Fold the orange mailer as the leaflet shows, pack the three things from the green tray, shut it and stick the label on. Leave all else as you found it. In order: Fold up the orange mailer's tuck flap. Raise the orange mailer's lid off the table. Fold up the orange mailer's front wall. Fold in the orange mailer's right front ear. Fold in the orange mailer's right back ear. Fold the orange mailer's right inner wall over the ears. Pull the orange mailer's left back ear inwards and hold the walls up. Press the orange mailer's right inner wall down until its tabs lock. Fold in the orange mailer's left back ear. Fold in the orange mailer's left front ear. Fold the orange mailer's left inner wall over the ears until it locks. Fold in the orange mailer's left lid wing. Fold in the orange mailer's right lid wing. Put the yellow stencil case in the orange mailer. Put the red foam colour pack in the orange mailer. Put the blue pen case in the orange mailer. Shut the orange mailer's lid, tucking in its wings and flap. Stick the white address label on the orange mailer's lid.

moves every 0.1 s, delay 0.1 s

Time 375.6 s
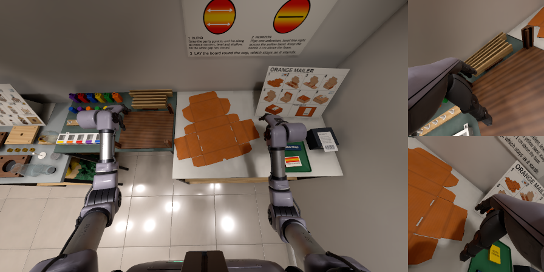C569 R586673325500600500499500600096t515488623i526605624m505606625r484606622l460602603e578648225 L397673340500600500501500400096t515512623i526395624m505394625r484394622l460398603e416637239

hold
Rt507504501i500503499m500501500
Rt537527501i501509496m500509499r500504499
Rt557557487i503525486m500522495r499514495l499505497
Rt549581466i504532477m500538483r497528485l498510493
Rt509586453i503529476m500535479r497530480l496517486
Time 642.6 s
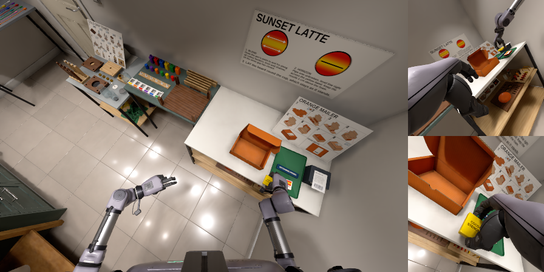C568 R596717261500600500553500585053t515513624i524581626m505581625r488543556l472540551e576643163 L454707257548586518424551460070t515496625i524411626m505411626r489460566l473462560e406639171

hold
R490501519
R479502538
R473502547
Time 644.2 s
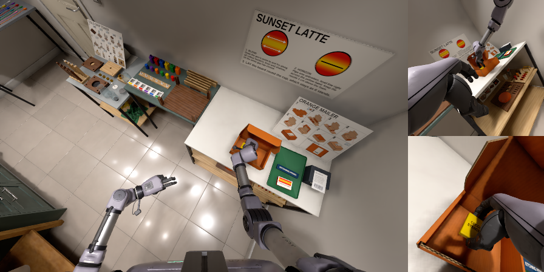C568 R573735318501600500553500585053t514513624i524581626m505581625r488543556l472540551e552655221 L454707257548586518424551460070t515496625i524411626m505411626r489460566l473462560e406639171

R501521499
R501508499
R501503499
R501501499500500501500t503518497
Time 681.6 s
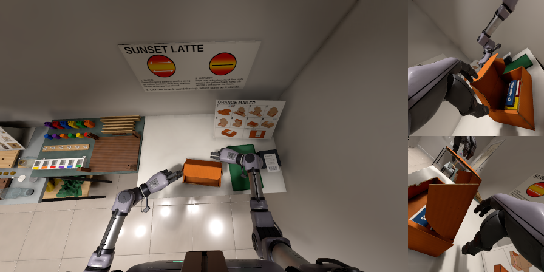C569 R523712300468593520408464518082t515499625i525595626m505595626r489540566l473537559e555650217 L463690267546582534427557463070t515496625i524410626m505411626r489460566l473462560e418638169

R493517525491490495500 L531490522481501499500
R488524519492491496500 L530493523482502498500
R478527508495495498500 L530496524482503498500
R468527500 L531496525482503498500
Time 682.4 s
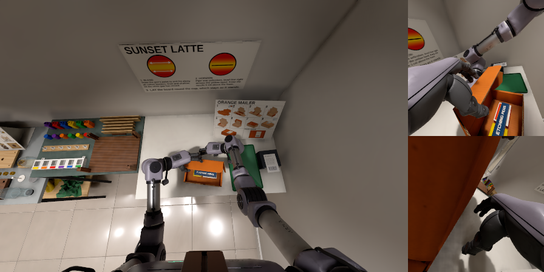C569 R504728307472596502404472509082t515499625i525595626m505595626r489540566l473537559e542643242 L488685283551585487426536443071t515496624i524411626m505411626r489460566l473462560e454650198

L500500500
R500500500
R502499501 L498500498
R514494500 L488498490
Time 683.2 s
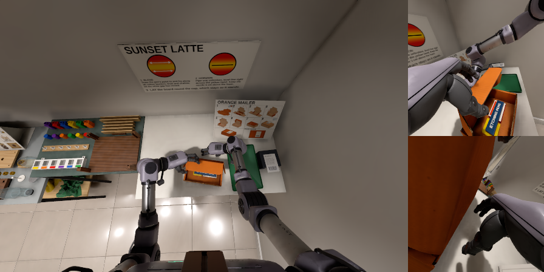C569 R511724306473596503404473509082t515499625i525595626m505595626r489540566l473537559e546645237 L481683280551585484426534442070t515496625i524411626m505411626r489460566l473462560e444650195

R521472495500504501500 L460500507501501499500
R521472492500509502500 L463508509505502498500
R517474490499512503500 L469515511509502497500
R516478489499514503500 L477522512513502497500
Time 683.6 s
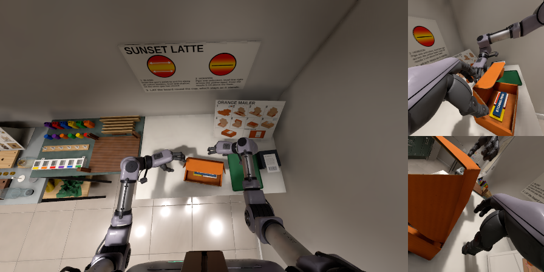C569 R521710304472596506406471517082t515499625i525595626m505595626r489540566l473537559e553650221 L462684283552584488425538445070t515496625i524411626m505411626r489460566l473462560e416646199

R514480489500515504500 L484526513516502496500
R512483488500515504500 L491528511517503495500
R511483489500516503500 L495528511517503496500
R510484489500516503500 L497528510517503496500
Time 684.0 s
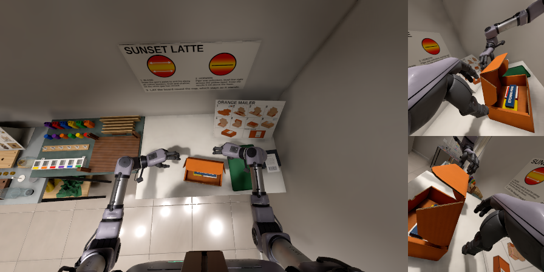C569 R527702299469594512413467538082t515499625i525595626m505595626r489540566l473537559e558651206 L456695289558581505427555459070t515496625i524411626m505411626r489460566l473462560e414645204

R508485488500515503500 L499527509517503496500
R503488485501513503500 L505524505515503497500
R498490483501511503500 L511521501512503497500
R497495488500506502500 L509512498506502499500
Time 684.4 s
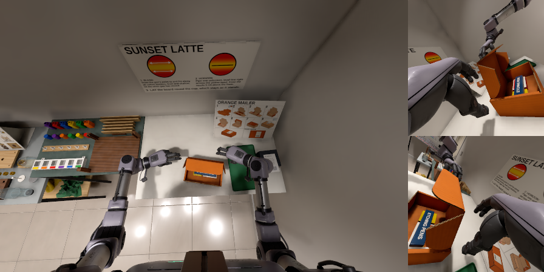C569 R529695294469593520425463555082t515499625i525595626m505595626r489540566l473537559e557649192 L457705293563575520429567477070t515496625i524411626m505411626r489460566l473462560e418647212

hold
R500500500
R500500500500500500500 L500500500500500500500
hold
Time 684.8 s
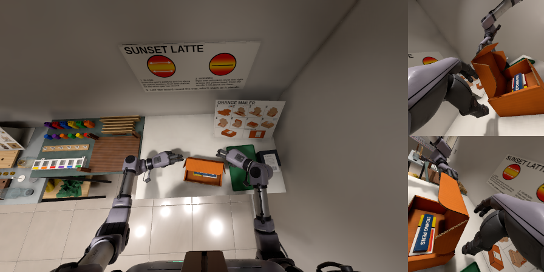C569 R529694292468593521427462557082t515499625i525595626m505595626r489540566l473537559e557649190 L459707293564574522429568480070t515496625i524411626m505411626r489460566l473462560e418647212

R500500500
R499501498501500500500 L500500499
R492504490505501499500 L502504491502499500500
R485507482508501499500 L505507484503499500500
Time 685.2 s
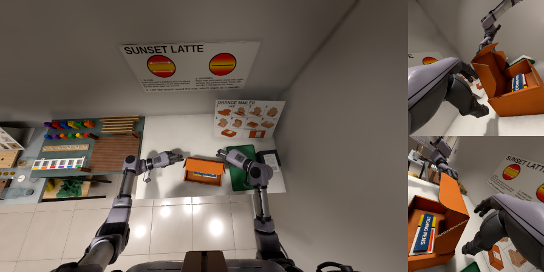C569 R529695291468592521427462557082t515499625i525595626m505595626r489540566l473537559e556649190 L459707292564573522429568480070t515496625i524411626m505411626r489460566l473462560e418647212

R483506482 L507507484
R485504490502500499500 L509503492
R486503495502500499500 L509501497
R487504492502500500500 L508501496
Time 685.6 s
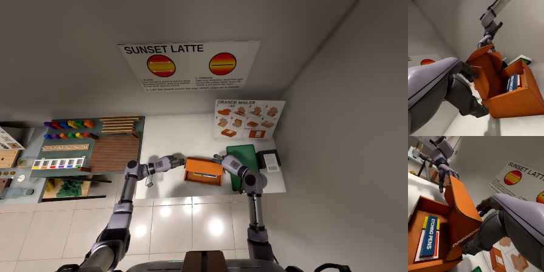C569 R521697286470591529427459555082t515498625i525595626m505595626r489540566l473537559e545646182 L462710287564573525430568481070t515496625i524412626m505411626r489460566l473462560e420648207

R491505491503501500500 L505502495i500498500
R496504493504501500500 L502502497501500499500i500497499
hold
R500501499t501501500
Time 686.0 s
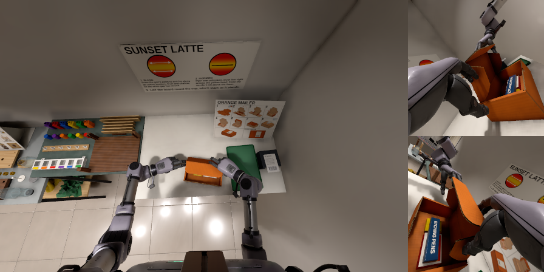C569 R518699282471590533427456553082t514498625i525595626m505595626r489540566l473537559e542645179 L464710285565572525430569482070t515496625i524412625m505411626r489460566l473462560e421648206

Li500497500
hold
R500501499 L500500499
R500503496503501499500t501501500 L500503498501501500500
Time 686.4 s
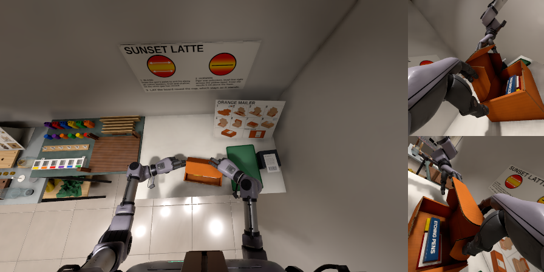C569 R518699282471590533427456553082t515498624i525595626m505595626r489540566l473537559e543645179 L464710286565572525430569482070t515496625i524411625m505411626r489460566l473462560e421648206

R499506492506501499500 L500506496502501500500
R498508490506501499500 L500507494502500500500
R499509491506501499500t501501500 L500507493502500500500
R499510491507501499500 L499508494502500500500
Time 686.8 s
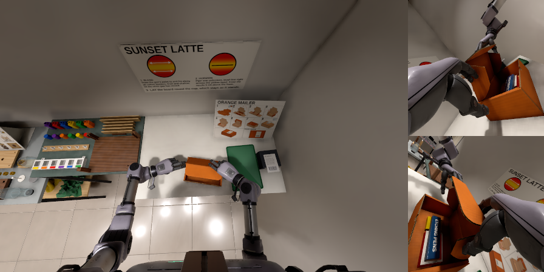C569 R518701280473587540428454551082t515498624i525596625m505595626r489540566l473537559e543643174 L464713284565571527430570484070t515496625i524410625m505411626r489460566l473462560e421648206

R499509492507501499500 L500508494502500500500
R500506495 L500505496
R500502498i500499500
hold
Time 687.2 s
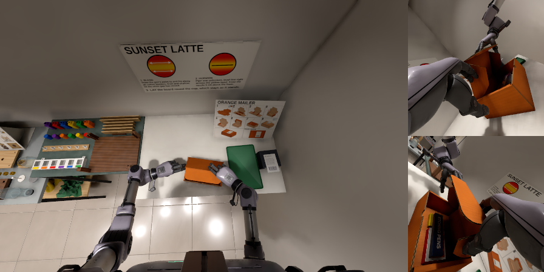C569 R518704277474584547428451548082t515498624i525596625m505595626r489540566l473537559e544642171 L463715282565570528430570486071t515496625i524410625m505411626r489460566l473462560e421648206

Ri500498500
R500501499501500500500 L500501500i500499500
R499506495504501500500 L499505497501500500500i500500501
R499511491508501499500 L498510493503500499500i500501500
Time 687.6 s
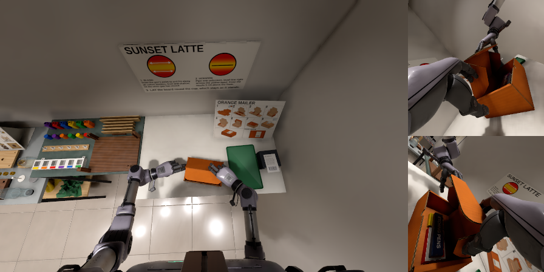C569 R518705277474583549428449547082t515498624i525596625m505595626r489540566l473537559e544642171 L463716281565570529430570486071t515496625i524410626m505411626r489460566l473462560e421648206

R500515489509501499500 L498513492504500499500
R501514491509501499500 L499513494503500500500
R502508495 L500507498
R501504498502500499500i500497501 Li500499500
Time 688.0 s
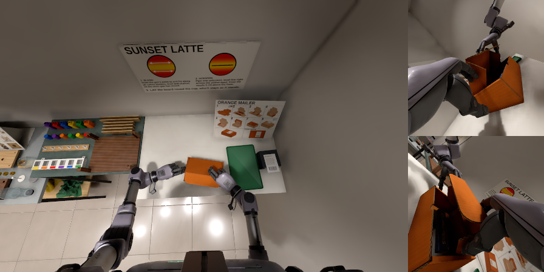C569 R518710273476577559428445542083t515498624i525597625m505595626r489540566l473537559e549641168 L463721279566568532431571489070t515496625i524412625m505411626r489460566l473462560e422648209

R500501499 L500500500500500500500
Li500498500
R501502499t500501501 L500501499
R505507495500500500500i500496501 L496505498501500500500
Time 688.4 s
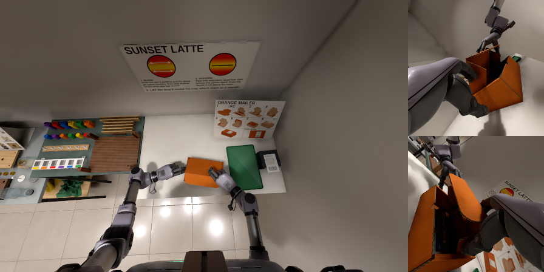C569 R518710273477577559427445542083t515498624i525597625m505595626r489540566l473537559e549641168 L463721279566568532431571489070t515496625i524411625m505411626r489460566l473462560e422648209

R509513491501500500500 L493510498503500500500
R510515490i499495500 L489510500504500499500
R511512494t500499499 L486506503503500499500i500501500
R509495509496497499500i499494500 L485490509500500501500i500501500
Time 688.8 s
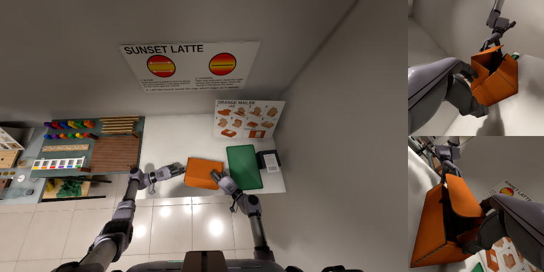C569 R521715270476576560428445542082t515499625i525596625m505595626r489540566l473537559e554642168 L459724279566566535432573492071t515496625i524410625m505411626r489460566l473462560e421647214

R507478525491494498500 L486475511498500502500
R505480534489491497500 L490466503497498503500
R505493534487488496500i500499500 L494463491498496504500
R505502531486487496500 L500464480499496504500
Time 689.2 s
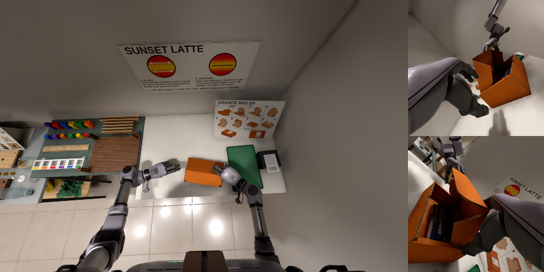C569 R524709280473584547422452540080t515498624i525591625m505595626r489540566l473537559e555644174 L454713281563570534429569489070t515496625i524411625m505411626r489460566l473462560e415646207

R504504531487487496500i500503500 L502466476499495504500
R504504532487487495500i500503500 L502467474500495505500
R504505531487487495500i500503500 L502468473500495505500
R504506531487486495500 L503468473500495504500
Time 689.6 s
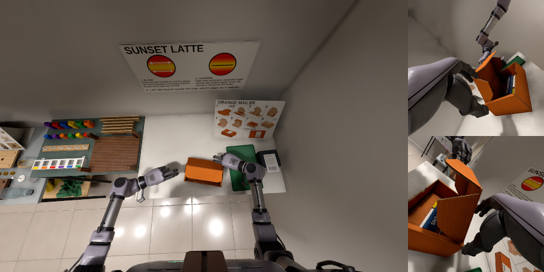C569 R526712294471593521411466530082t515498624i525594625m505595626r489540566l473537559e557651203 L454697270554576537424562482070t515496625i524411625m505411626r489460566l473462560e405637180

R503506529488487496500 L503470475500495504500
R502503518492492497500 L502481484
R501500506 L501493494
hold
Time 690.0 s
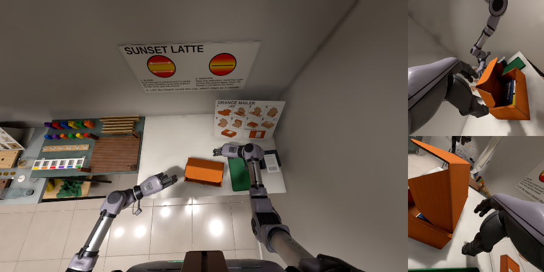C569 R527714301473596506406473523082t515498624i525595625m505595626r489540566l473537559e557650219 L454689263549578540422559479070t515496625i524411625m505411626r489460566l473462560e399629170

L500501500
hold
hold
R497507500 L508496505492501500500
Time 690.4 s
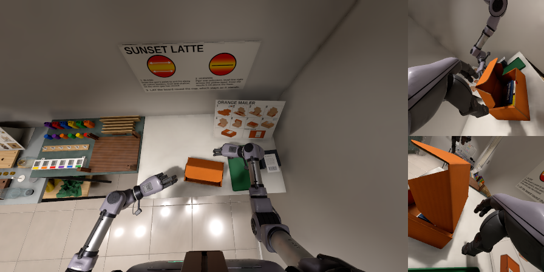C569 R528713301474596506406473523082t515498624i525595625m505595626r489540566l473537559e556650220 L454689263549578540423560479070t515496625i524411625m505411626r489460566l473462560e398629171

R494514499 L516492511484503500500
R493516500 L519491514481503501500
R493516500 L518491513481502501500
R491515499 L518491513480502501500
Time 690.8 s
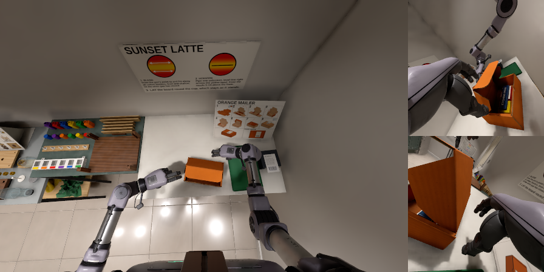C569 R525719301474596506406473523082t515498624i525595625m505595626r489540566l473537559e555650221 L461686266550584520421553469070t515496625i524411625m505411626r489460566l473462560e407636174

R490514499 L519491513480503501500
R489512499 L521491513481503500500
R487511499 L525492513481503500500
R485509499 L533494513483503501500
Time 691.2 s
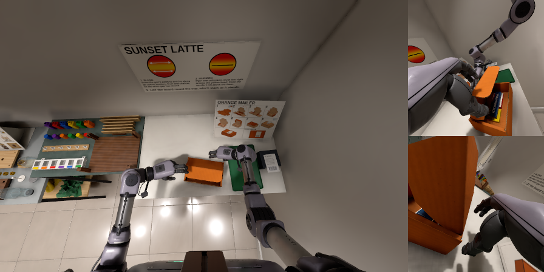C569 R520725301474596506406473523082t515498624i525595625m505595626r489540566l473537559e551649224 L471682271549586490419541457070t515496625i524411625m505411626r489460566l473462560e427647188

R484508499 L541498512486502501500
R485506499 L543509506492501500500
R485506498 L539520501
R490504496 L524523497
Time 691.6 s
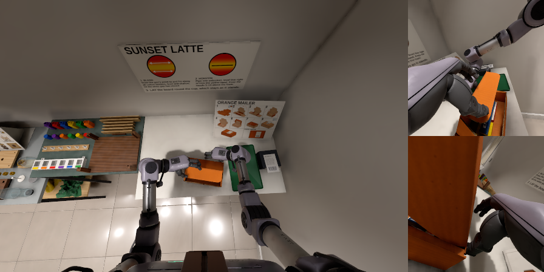C569 R514728301474596506406473523082t515498624i525595625m505595626r489540566l473537559e547649225 L487684274549584477418535454070t515496625i524411625m505411626r489460566l473462560e448650196

R496501496 L507520495
R498500497 L498520491
L498523489
R498500499 L498523491
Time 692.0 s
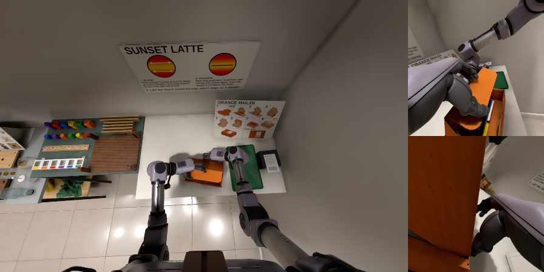C569 R512729299474596507406473523082t515498624i525595625m505595626r489540566l473537559e546649225 L490693271549584477418535454070t515496625i524411625m505411625r489460566l473462560e455649195

R495501499 L498525497
R493501497t503501501 L499526502
R491501494 L499524508m500497503
R489502490t506502502i500504500 L498521513m500494503
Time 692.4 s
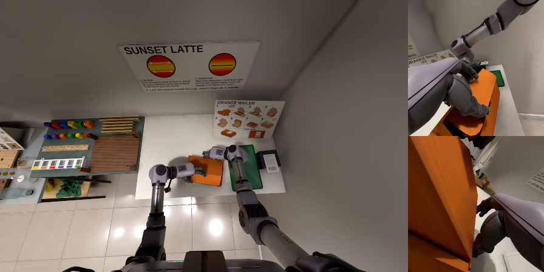C569 R511729303475596508407473524081t511497624i525591626m505595626r489540566l473537559e545648227 L491702267551583476418538457066t515496625i524411625m505420623r489460566l473462560e452650194

R488502487t507502501i501505499 L498518517m500488504
Ri501507499 L498513516499496504500m500481504
Rt506503500i501508498 Lm500474505
R493501481t506502500i501510498 Lm500468505
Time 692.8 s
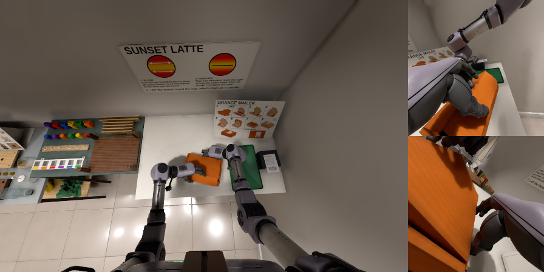C569 R510729304476597509407474527079t514499625i524590627m505595626r489540566l473537559e543648227 L490706268550583474417536457060t515496625i524411625m505430621r489460566l473462560e451650197

Ri501510498 Lm500464505
Ri501511498 L500504515m500460504
Ri501512497 Lm500457502
Ri501513497 Lm500454501
Rt506499501 Lm500452500
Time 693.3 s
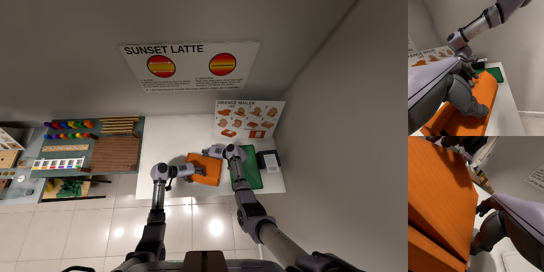C569 R510729305476597509407474527078t514500624i524590626m505595626r489540566l473537559e543648228 L490706268549583474417535456061t515495625i524411625m505428622r489460566l473462560e451650197

Ri501515497 Lm500451498
Rt507499500i502515496 Lm500451498
Ri502516496
L504505512
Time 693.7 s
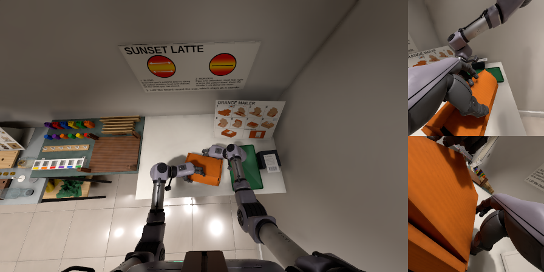C569 R510729305476597509407474527080t514499625i525591626m505595626r489540566l473537559e544648228 L489705269549583475417536457063t515495625i524411625m505424622r489460566l473462560e451650197

R494500483499496502500t508499500i502517496 L504503507500497502500
R496500488499498501500i502517495 L503501502500498501500
R498499494499499500500t510499500i502516495 L503500497499499500500
R504497511502501499500t497500500i499494502 L500495491498501500500m500517503
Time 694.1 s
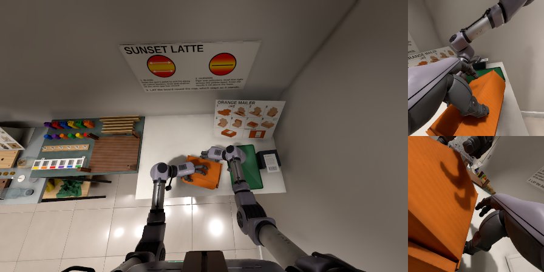C569 R509729302475597507407474526088t521498625i526607622m505595626r489540566l473537559e543648226 L490705269550583476418536456085t515496625i524411625m505381621r489460566l473462560e451650197

R503499509t494500500i499488504 L501484502m500529505
L503475513m500526503
Ri499494501 L504470521
R500500501 L504471523m500504500
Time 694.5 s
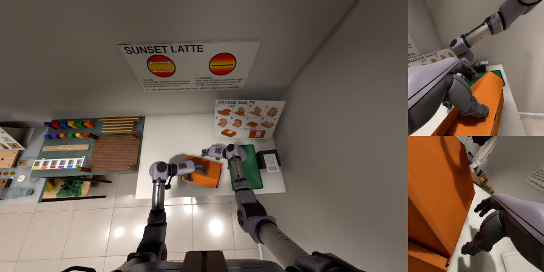C569 R510728305476597509407474527083t516498624i525596625m505595626r489540566l473537559e544648228 L491696272549583475417536457071t515496625i524411625m505409625r489460566l473462560e454650198

L503470520
L502470517m500501500
L498479521500501501500
L495489526501501502500
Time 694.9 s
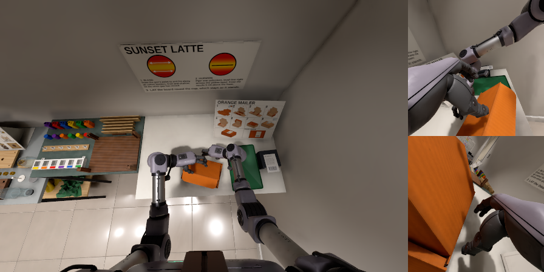C569 R510728305476597509407474527082t515498624i525595625m505595626r489540566l473537559e544648228 L492685280549583474417535457070t515496625i524411625m505410625r489460566l473462560e456650203

L495495518
L498499506
hold
hold
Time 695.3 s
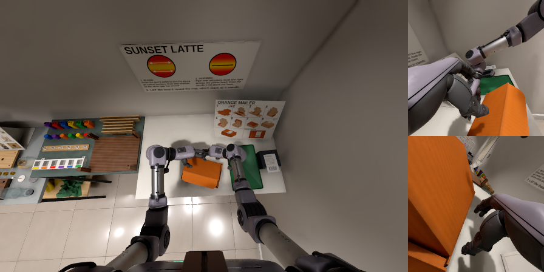C569 R510728305476597509407474527082t515498624i525595625m505595626r489540566l473537559e544648228 L490683286547584475416534458070t515496625i524411625m505411625r489460566l473462560e454650211

hold
hold
hold
hold
hold
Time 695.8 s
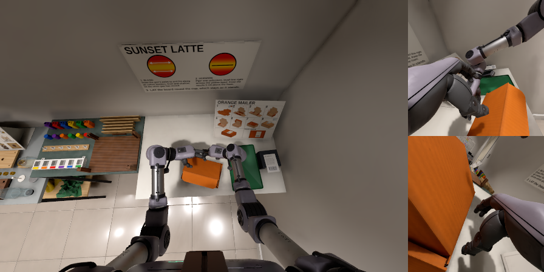C569 R510728305476597509407474527082t515498624i525595625m505595626r489540566l473537559e544648228 L490683286547584475416534457070t515496625i524411625m505411625r489460566l473462560e454650210

hold
hold
hold
hold
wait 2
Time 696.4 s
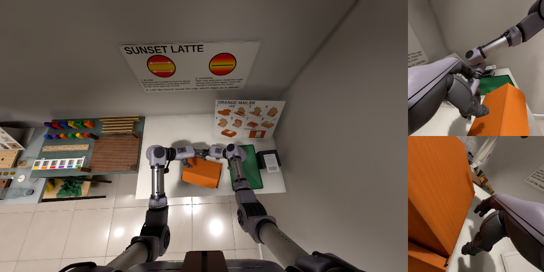C569 R510728305476597509407474527082t515498624i525595625m505595626r489540566l473537559e544648228 L490683286548584475416534457070t515496625i524411625m505411625r489460566l473462560e454650210

hold
hold
hold
hold
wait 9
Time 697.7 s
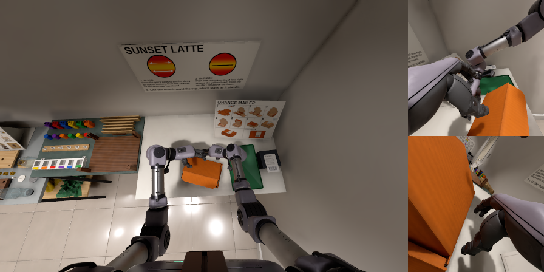C569 R510728305476597509407474527082t515498624i525595625m505595626r489540566l473537559e544648228 L490683286548584475416534457070t515496625i524411625m505411625r489460566l473462560e454650210

hold
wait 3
R495501492499503501500 L494507482500502500500
R491502485499506502500 L489515467500504500500
R491502484 L488526465500504500500
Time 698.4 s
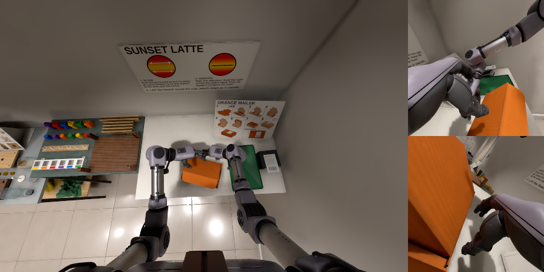C569 R509728303475596509408473529082t515498624i525595625m505595626r489540566l473537559e542648223 L489685281547584474415534459070t515496625i524411625m505411625r489460566l473462560e452650205

R496500493 L493533478500503500500
L497535491
L499534498
L501526505
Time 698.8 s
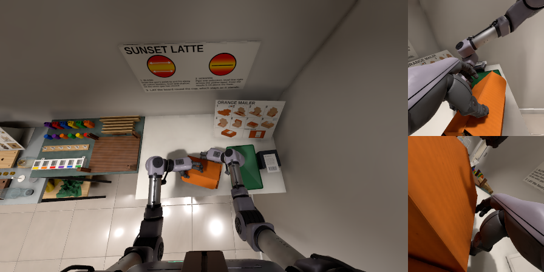C569 R507729300475596509409473532082t515498624i525595625m505595626r489540566l473537559e541649221 L486697273546584472414535462070t515496625i524411625m505411625r489460566l473462560e449651201

L502519509
L502516508t497499500
Ri500501500 L502516507t496497500
L502514504
